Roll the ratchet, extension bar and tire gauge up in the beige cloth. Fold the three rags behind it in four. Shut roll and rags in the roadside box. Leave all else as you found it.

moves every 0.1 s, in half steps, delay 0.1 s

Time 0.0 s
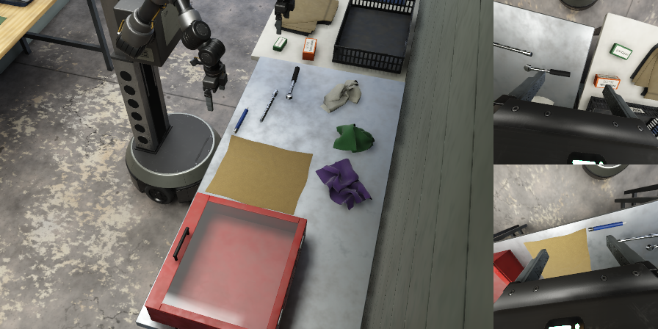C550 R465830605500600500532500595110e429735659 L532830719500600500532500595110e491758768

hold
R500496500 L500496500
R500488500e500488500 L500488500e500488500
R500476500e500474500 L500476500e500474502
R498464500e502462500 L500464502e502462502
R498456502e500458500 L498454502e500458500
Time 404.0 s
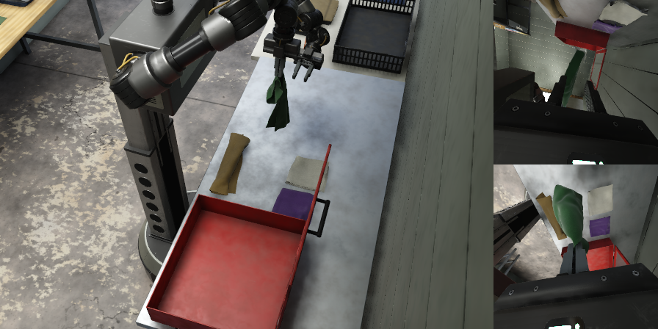C550 R520779578491598484594503467002e494695538 L543826627461517409592500461035e524764717

R500500500
hold
hold
hold
hold
hold
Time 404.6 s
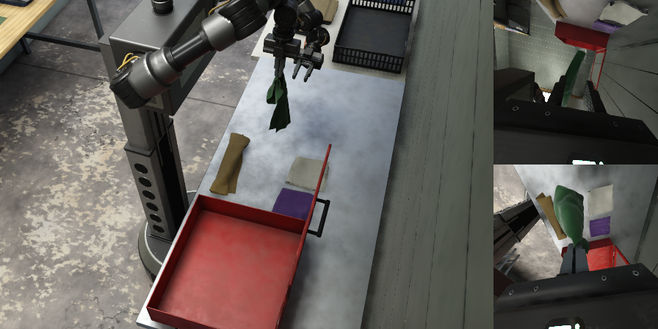C550 R520779578491598484594503467002e494695538 L543826627461517409592500461035e524764717

hold
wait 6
R500498500502492498500e492488495
R500496498506484499500e485476489
R500494498510474497500e482472478
R498492498512468495500
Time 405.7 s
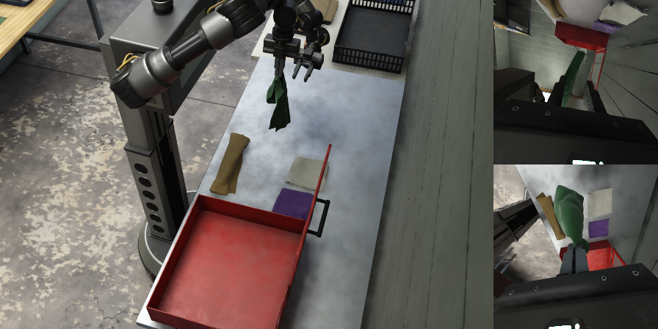C550 R521779578492599485596503472002e492692538 L543826627461517409592500461035e524764717

R498492496514466495500
R500492496514466495500
R502492498514466497500
R502492500512466497500
R500492500512466497500
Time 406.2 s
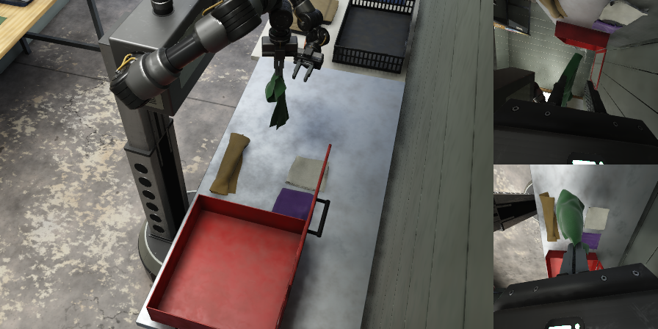C550 R521777578499600496600501503002e490689528 L543826626461517409592500461035e524764717

R498492500514466495500
R498492500514466495500
R498494500514466495500
R500494500514466497500
R500494500512466497500
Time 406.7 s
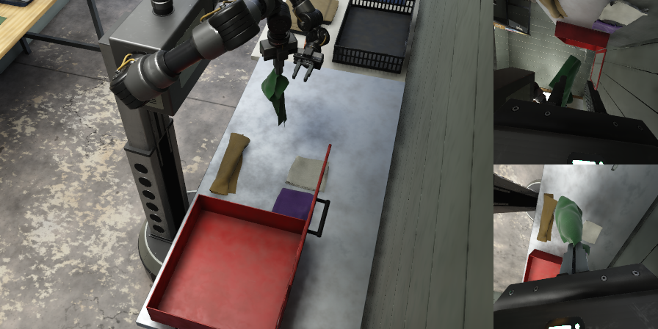C550 R520775578503600509594494533002e489688518 L543826627461517409592500461035e524764717

R500494500510466495500
R498494500507466493500
R498494500505464492500
R500494500503464492500
R500494500501464492500
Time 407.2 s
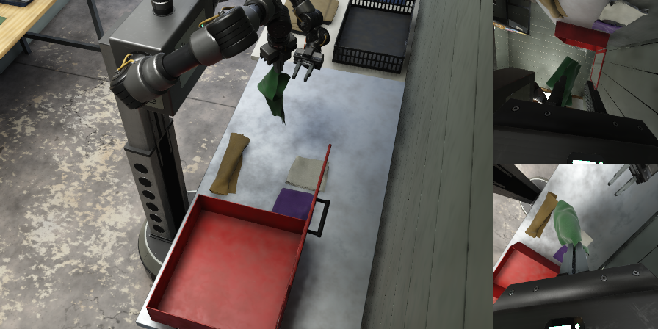C550 R521774578504598517578486561002e488688512 L543826627461517409592500461035e524764717

R500496498501464490500e488482501
R500496498501464490500
R498494500503464490500e486484499
R498494500503464492500
R500494498501464492500
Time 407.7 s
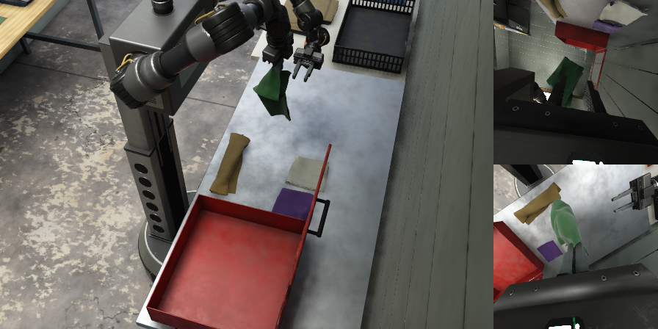C550 R521773578506598520553480583002e485684511 L543826627461517409592500461035e524764717

R500496498501464492500
R500496500503464490500
R500494500503464490500
R500494500501466492500
R498496500501468492500
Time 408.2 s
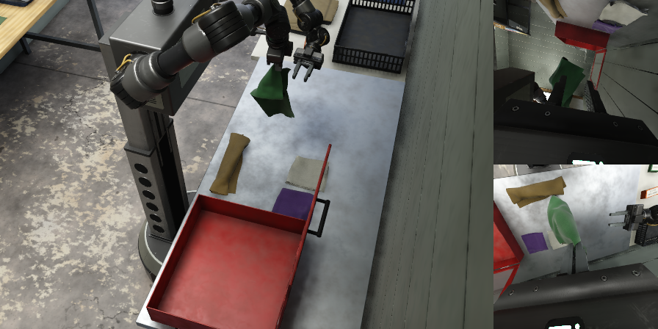C550 R521771578506597524521476595002e483683509 L543826627461517409592500461035e524764717

R498496500501470492500
R500498500501476494500e492490501
R500498500502484496500e489486507
R500498500502492498500
hold
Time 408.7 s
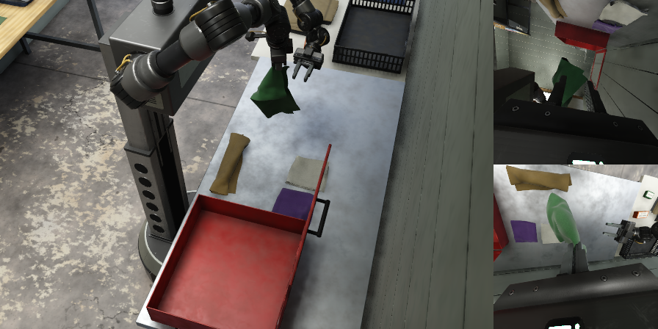C550 R521771578506596526497474597002e481681510 L543826627461517409592500461035e524764717

hold
hold
hold
R498500500
hold
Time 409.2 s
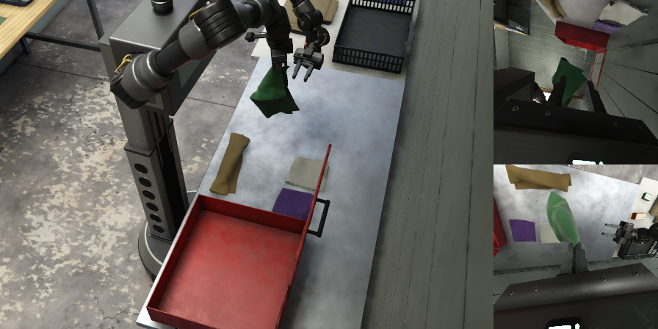C550 R521770578506596526496474596002e481680509 L543826627461517409592500461035e524764717

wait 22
R500500500500498500500
hold
hold
hold
hold
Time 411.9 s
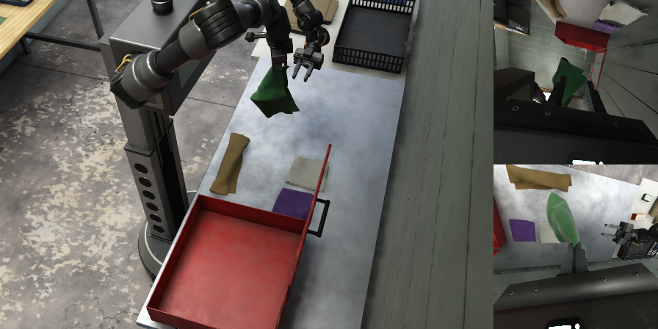C550 R521771578506596526495474596002e481680510 L543826627461517409592500461035e524764717

hold
hold
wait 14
R497500506 L512498495500506500500
R493500515 L525494490500514500500
R492502523 L535494485500522500500
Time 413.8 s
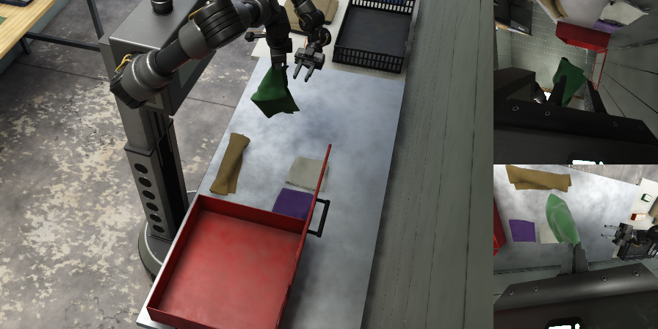C550 R520771579506596526495474596002e481680510 L545825626459517411591500458035e525764716

R491502529 L542494484502528500500
R489502531 L542490482502532498500
R487500531500500500500 L538488481500532498500
R487500529 L530490483500532498500
R487500529 L523492484502532500500
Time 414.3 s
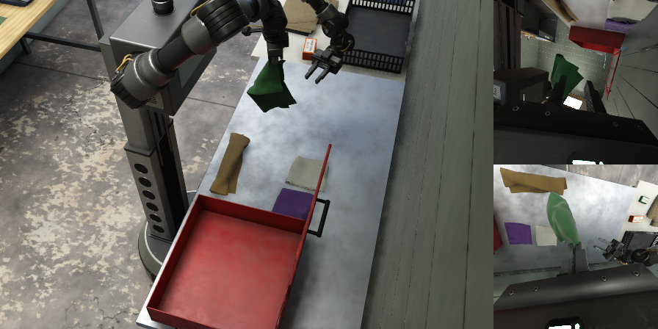C550 R518771587506596526495474597002e482680516 L555823622437518424577499436035e540762697

R487500529 L515494485502532500500
R489500529 L509496487502534498500
R489502529 L499498490500534498500
R489502529 L491498489500532498497
R487500533 L475500484502532498500
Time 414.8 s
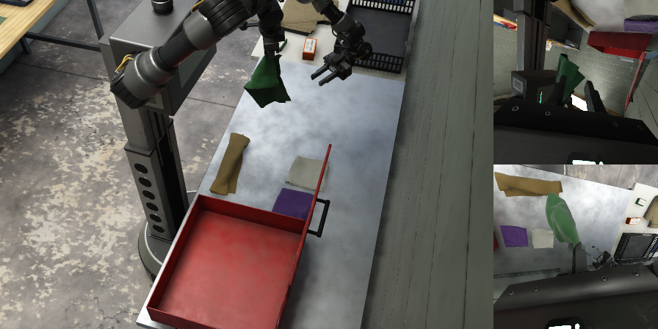C550 R515771594506596526495474597002e483680522 L558822619418519446555500417035e551758673

R485500537 L464500477502532498500
R485500535 L454502474500530498500
R487502531 L450500474500530498500e507484461
R490500523 L456502476500526498500e502498480
R492500517 L464500479500520498500e498518496
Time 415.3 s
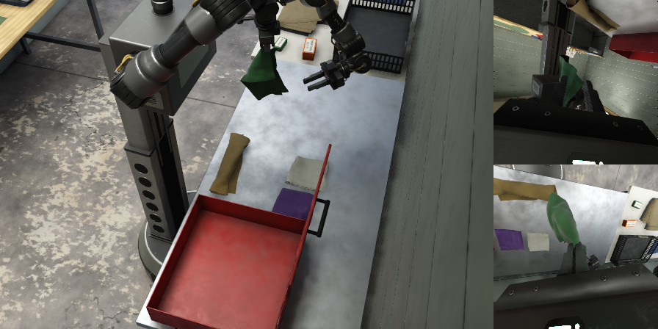C550 R512772603506596526495474597002e484681529 L547822613407521471530499404032e554754659

R495500516 L467500483500518498500e496530496
R495500516 L463500485500520498500e497530484
R495500514 L459502482500522500500e498530472
R495500510 L456504480500520500500e497526470
R495500506 L456506478500516500500e497526470
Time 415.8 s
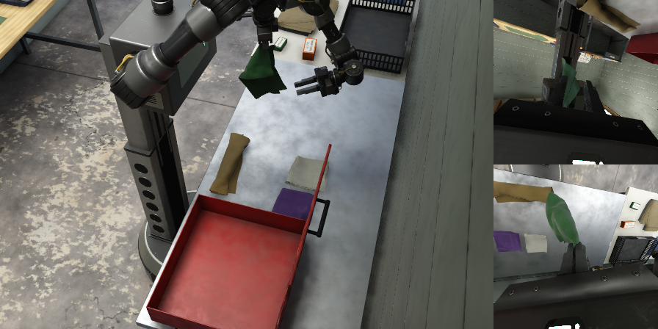C550 R510772607506596526495474597002e484681532 L537823608403523489511500401032e554760655

R498500504 L463506483500512500500e496522476
L475508492500510502500e495520484
R500500502 L486504497500506502500e497512492
hold
hold
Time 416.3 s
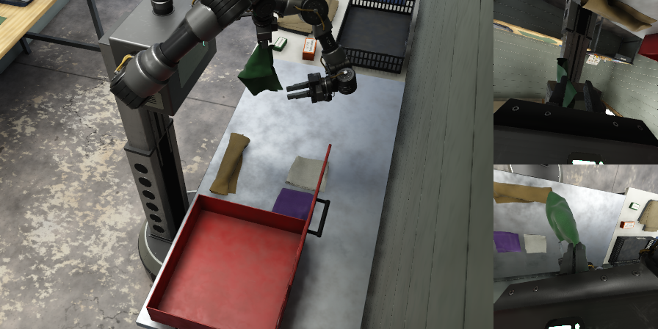C550 R510772608506596526495474596002e484681533 L530824605403523498502500400032e553765649

R498500500 L500500500
hold
hold
hold
hold
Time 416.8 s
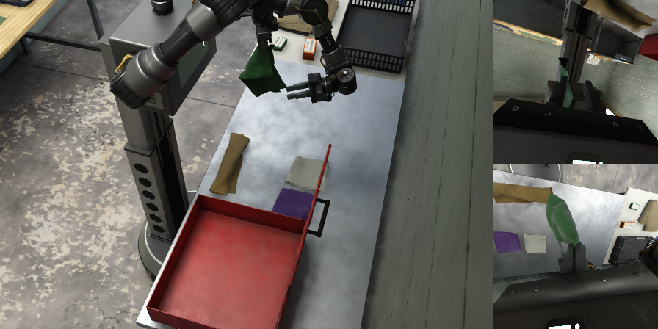C550 R510772608506596526495474596002e484681533 L530824605403522498502500400032e553765649

hold
hold
hold
hold
hold
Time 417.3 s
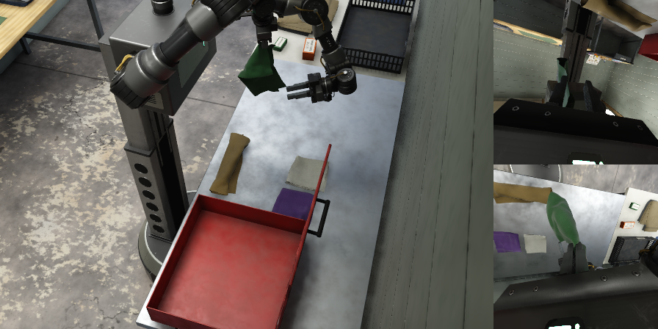C550 R510772608506596526495474596002e484681533 L530824605403522498502500400032e553765649

hold
hold
hold
hold
hold
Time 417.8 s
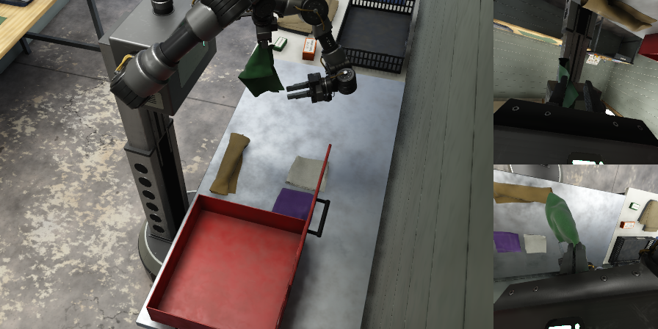C550 R510772608506596526495474596002e484681533 L531824605403522498502500400032e553765649

hold
hold
hold
hold
hold
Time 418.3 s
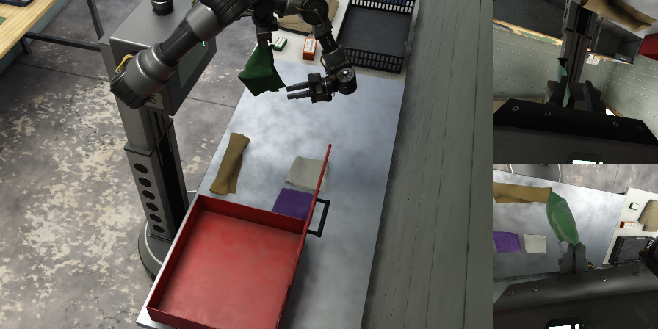C550 R510772608506596526495474596002e484681533 L531824605403522498502500400032e553765649

hold
hold
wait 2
L492502505500504500500
L483504511500506500500
L473506514500508500500
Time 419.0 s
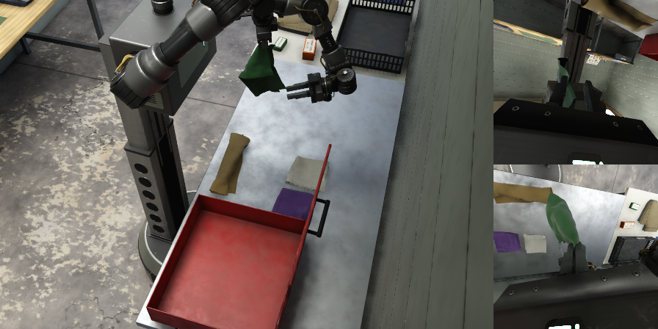C550 R510772608506596526495474596002e484681533 L530824606403522499501500400032e553765648

L465508515500508500500
L463508511500508500500
L465508505500506500500
L474506500500506500500
L482504498
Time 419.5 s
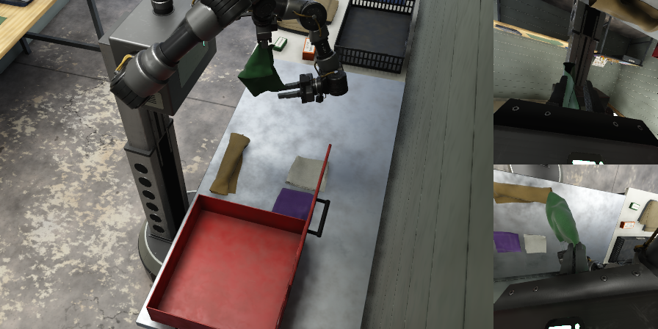C550 R510772608506596526495474596002e484681533 L522826609403523505495500400032e552770647

L492502499500502502500
hold
hold
L500498500500500500494
hold
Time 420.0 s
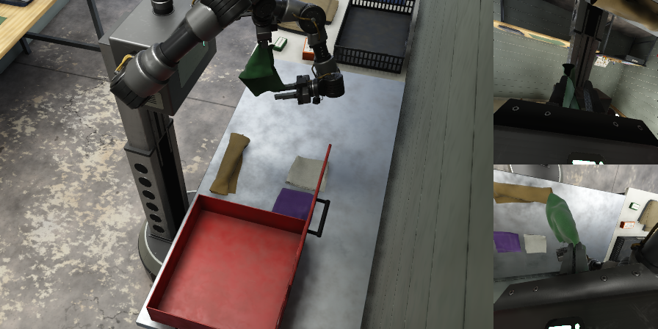C550 R510772608506596526495474596002e484681533 L520827609403522507493500400032e551771646

L498500498500500500494
L498500498500500500497
L500500500
L500500500500500500494
hold
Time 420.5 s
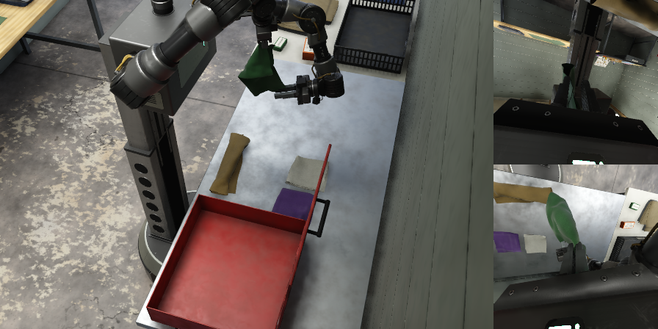C550 R510772608506596526495474596002e484681533 L519827608403522507492500400023e551771646

L498500500500500500494
hold
hold
hold
L500500500500500500497
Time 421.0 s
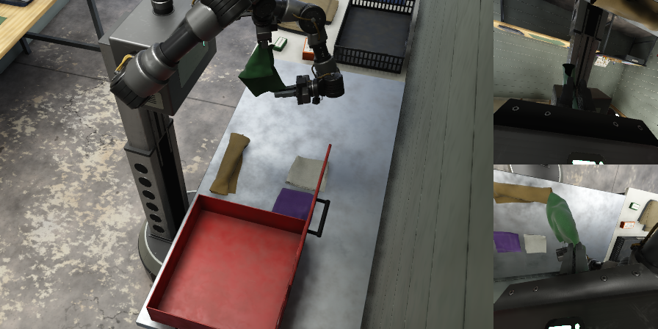C550 R510772608506596526495474596002e484681533 L519827608403522507493500400011e551771646

hold
L500500500500500500497
hold
hold
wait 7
R504496504500508502500 L499496506501490508500
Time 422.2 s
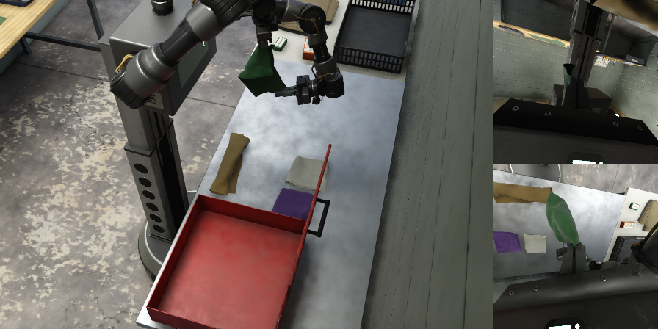C550 R510772608506596526495474596002e484681533 L519827608403522507492499400002e551771646

R505494507502516504500 L503494510501482516500
R507494511502520504500 L507494515500476520500
R509494511500520504500 L509494515498476520500
R509494509499518506500 L509492511498476518500
R508494505501520506500 L509494509499476516500
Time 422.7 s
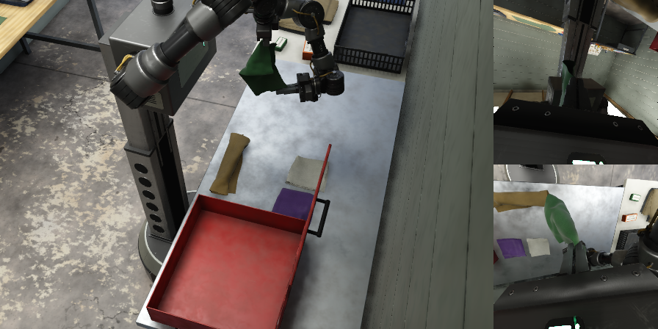C550 R512771610506596526509474596002e484681535 L521826611401509493507500400002e550775658

R508494501503520506500 L509494507497476514500
R510494499502520504500 L512494505497476510500
R510496499502520504500 L512496505497474508500
R510498499501522506500 L512498505499474506500
R510500499501522506500 L512498505500472502500
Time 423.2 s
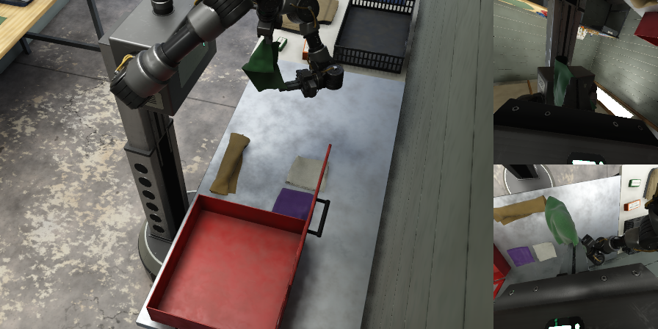C550 R514769610506596526527473593002e485683535 L524824613404498471529500404002e546779672

R510500495501522506500 L514498501500470500500
R511500493501522506500 L514500499500466500500
R513500491501522506500 L514500499500464500500
R515500491502522504500 L516498499500462498500e504462528
R515500491502522504500 L518498500502462498500e503454532
